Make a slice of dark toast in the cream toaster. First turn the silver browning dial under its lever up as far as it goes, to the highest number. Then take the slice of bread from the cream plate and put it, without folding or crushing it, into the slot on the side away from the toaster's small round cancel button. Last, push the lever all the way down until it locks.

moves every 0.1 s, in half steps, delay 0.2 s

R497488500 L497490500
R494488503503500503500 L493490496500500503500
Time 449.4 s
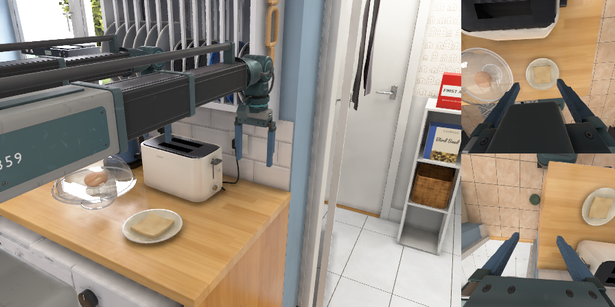C523 R518601474500600499414500551080e503537451 L445600519500600500586500449080e430537494

R484488513506500506495 L483490494503502508495
R472486525510500513500 L468490487507504516500
R460482537515502518496 L452486480511504523491
R456480544520502523500 L442480476515504530500
R450474549523502526496 L439474476517504534487
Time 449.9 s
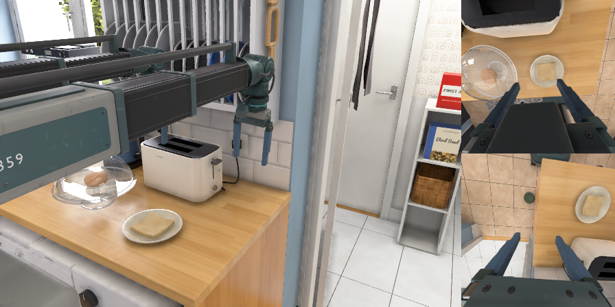C523 R515600478493600505414492551071e504537451 L441600516492600503585509448080e431537492

R452468551521504527500 L441468474515504535500
R453464549521504527496 L439464476515504535483
R456460549523504526500 L442458476517504534500
R456454546524504527496 L442454476518504533497
R456450546523504528500 L444446477518504533500
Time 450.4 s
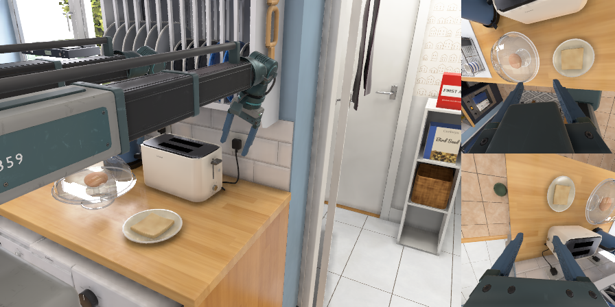C523 R503596491471593524421463549063e506537453 L426595511463591519575541449063e432537477

R459446546521504527497 L446442477520504534496
R463442545521504527500 L449438477520504534500
R467438544523506528496 L451434476521502533496
R470436541521506527500 L453430476522502531500
R472434539521506527496 L458428474522502531496
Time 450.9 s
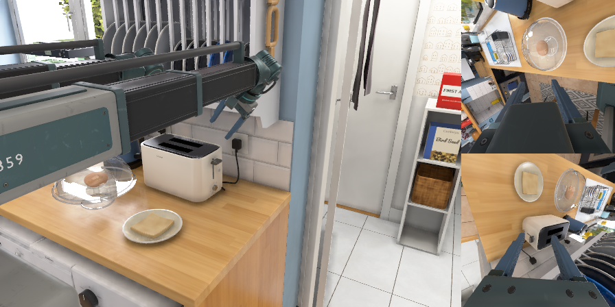C523 R493586504452576543436436542052e508537453 L413582505439571535557570456052e433537462

R476430538521506527500 L462424473522502531500
R479426535521506527496 L463420472522502531496
R483424534521506527500 L466418469524502530500
R484422532521506527496 L469416466524502530496
R489420531520506528500 L473414465525502528500
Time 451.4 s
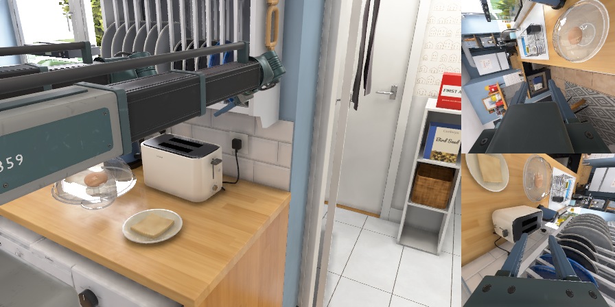C523 R487571514438553558456415530044e511537454 L403565498424543549534590472044e431537448

R491418528520506528497 L476412462525502528497
R497418523520506528500 L479414459527500527500
R500420520518506527500 L483416458525500526500
R501430516515506521500 L487428465521500521500
R500446511510504516500 L490448473515500516500
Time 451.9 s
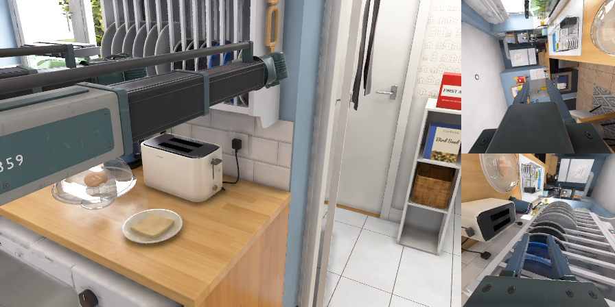C523 R486554522432525569481403516037e513537455 L398545488418511556510599495037e428537434

R499464507507502510500 L493466484508500509500
R497478503503502503497 L496482493504500504497
R497486500500502500497 L496490499501500501497
R496486499500500500497 L496494499500500500497
L494494500500500500497
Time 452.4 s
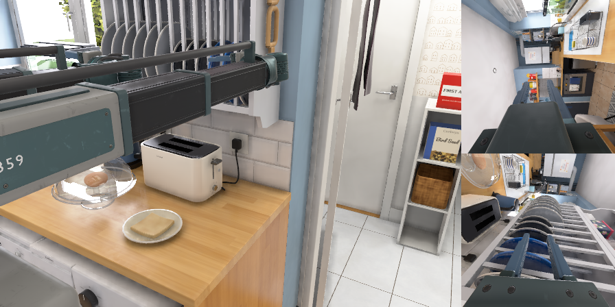C523 R487546524432513572491401509037e515537456 L397536483418498557500600504037e427537428

hold
hold
hold
hold
hold
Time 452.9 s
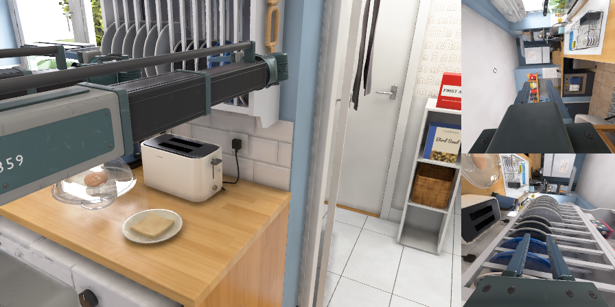C523 R487546524432513572491401509034e515537456 L396536483418498557500600504034e427537428

R496492499 L497498500
R496498499 L497504500
R496506499e516518513 L496512499e517518511
R497512500e516524513 L496518499e516524510
R497518500e516530513 L496524499e517530511
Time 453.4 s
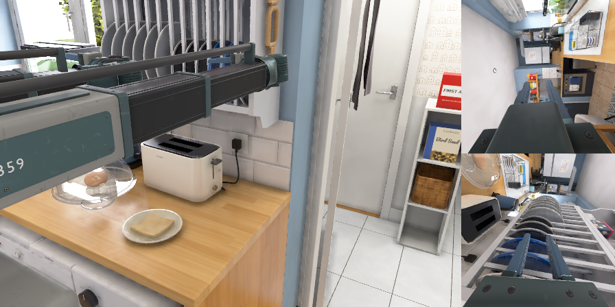C523 R487548524432513572491401509034e515537456 L397537483418498557500600504034e427537428

R496524499e516536513 L497530500e517536511
R496532499e516542513 L496538499e517542511
R496538499e516546513 L496544499e517546511
R496542501e514546514 L496548499e517546511
R496546499e514546514 L497552500e517546511
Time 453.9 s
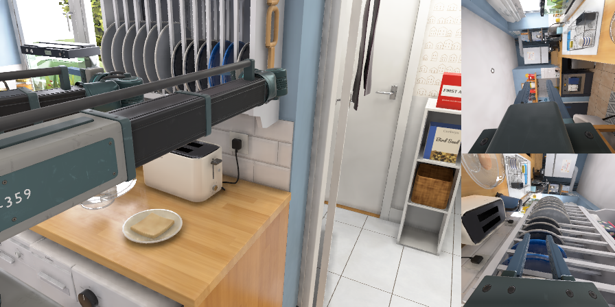C523 R487557524432513572491401509034e515546456 L396547483418498557500600504034e427546428

R496542499e516546513 L497548500e517546511
R496538499e516544513 L496546499e516544510
R497540500e516546513 L496546499e516546510
R497538500e516546513 L496544499e516546510
R496540499e516544513 L497546500e516544510
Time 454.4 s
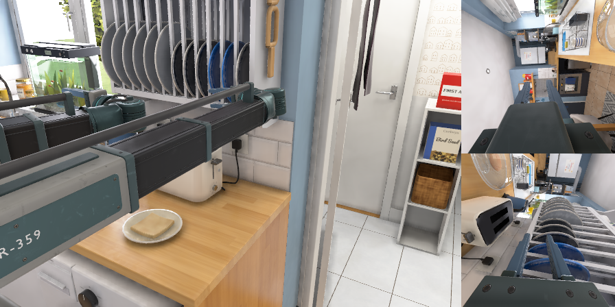C523 R487570524432514572490401510034e514559456 L396560483418499557501600503034e427559428

R496540499e514546511 L496546499e516546510
R496538499e514546511 L496544499e514546511
R497538500e516546513 L496544499e514546511
R497540500e516546513 L497546500e514546511
R497536500e514544511 L497544500e514544511
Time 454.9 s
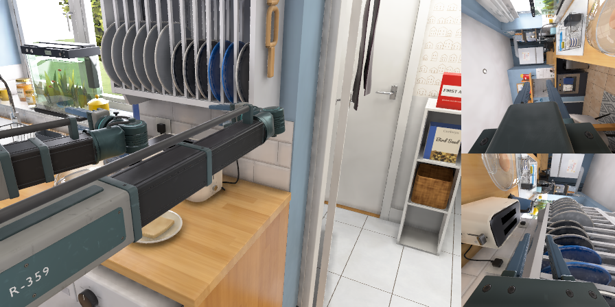C523 R487583524432515572490401511034e515571456 L396573483418499557501600503034e427571428

R496536499e514546511 L497544500e514546511
R496538499e514544511 L496544499e514544511
R496540499e514544511 L496546499e513544510
R497540500e514546511 L496546499e513546510
R497538500e514546511 L497544500e514546511
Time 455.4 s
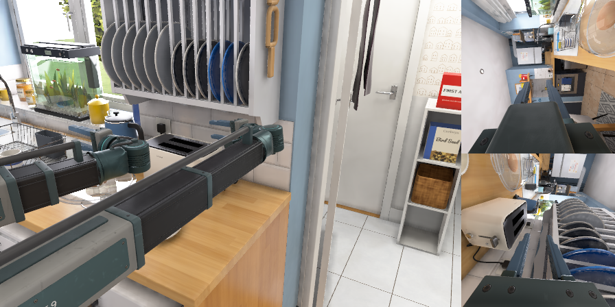C523 R487596524432515572490401511034e515584456 L396585483418499557501600503034e427584429

R497538500e514546511 L497544500e514546511
R496538499e513546510 L497544500e513546510
R496538499e513544510 L496544499e513544510
R497538500e513546510 L496544499e513546510
R497538500e514544511 L496544499e514544509
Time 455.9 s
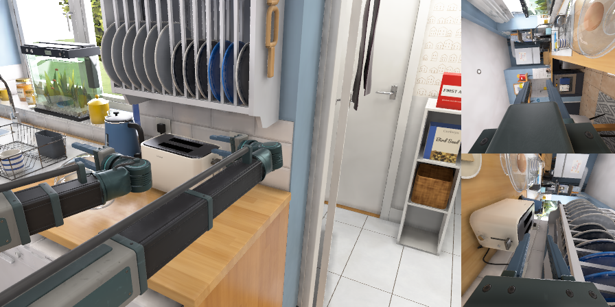C523 R487608524432515572490401511034e515596456 L396598483418499557501600503034e427596429

R499540499e513546510 L497546500e514546509
R497538497e513544510 L497544500e514544509
R496538499e513546510 L497544500e514546509
R497538500e513544510 L496544499e514544509
R497538500e513546510 L496544499e514546509
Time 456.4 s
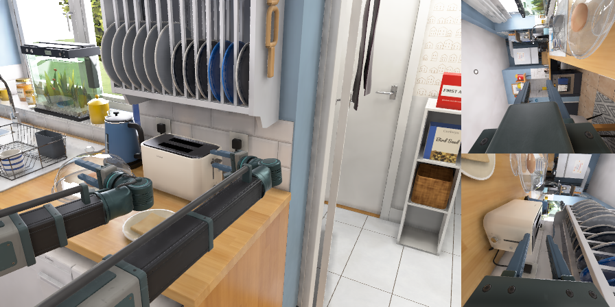C523 R487621524432515572490401511034e515609456 L396610483418499557501600503034e427609429

R497538500e513546510 L499546499e514546509
R496538499e513546510 L499546499e514546509
R497540500e513546510 L497544500e513546510
R497538500e513546510 L496544499e511546509
R497536500e513544510 L497542500e511544509
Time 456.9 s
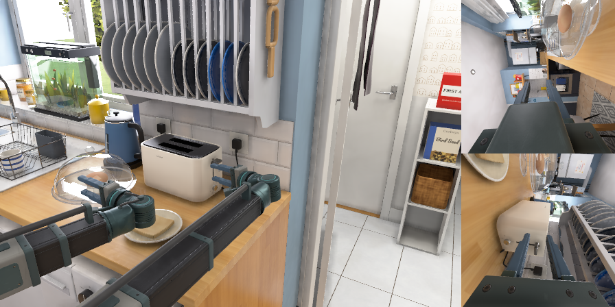C523 R487633524432515572490401510034e515621456 L396623483418499557501600503034e427621429

R497532497e513546507 L497538500e511546509
R499524499e513544507 L497530500e511544509
R497516500e513534510 L496522499e511534509
R497508500e513522510 L496514499e511522509
R496500499e511512509 L497506500e511512509
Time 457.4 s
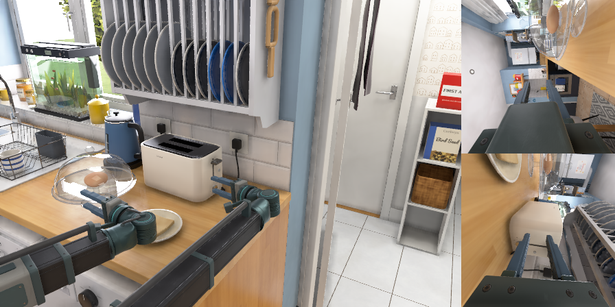C523 R487644524432513572491401509034e515633456 L396634483418497557500600504034e427633429

L499500499
hold
R497488500
hold
hold
